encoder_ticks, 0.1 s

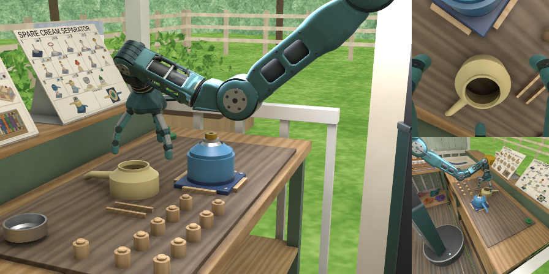R joints 26 41 73 -45 -107 -107, 499 -293 128, -1 -3 -100, 44 90 -4, 146, tips 0 -82 153, 70 41 152, -70 41 153. Torso joints 722. Base. Camera 546 991 491, -14 -96 -26, -99 15 0
2344,2516,2876,1541,827,836,146,0,-82,153,70,41,152,-70,41,153,722,0,0,2048

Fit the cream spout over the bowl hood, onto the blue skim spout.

2335,2598,2685,1573,823,1009,146,0,-81,153,70,40,152,-70,40,153,722,0,0,2048
